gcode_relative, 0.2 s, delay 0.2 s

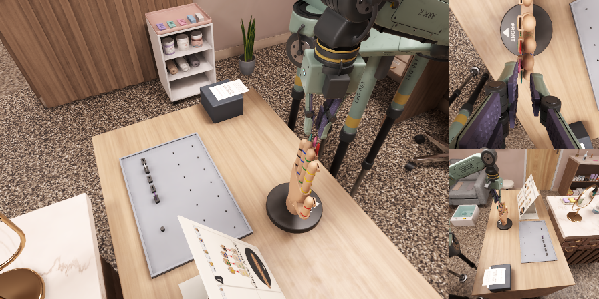R 479 308 271, 0 -1 -100, 88 -47 1, 13. Base. Camera 815 594 658, -30 -61 -74, -88 47 -3

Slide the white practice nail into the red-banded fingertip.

G91 G1 X31.5 Y-28.6 Z-18.0 A0.2 B-0.1 C2.1 S13.0
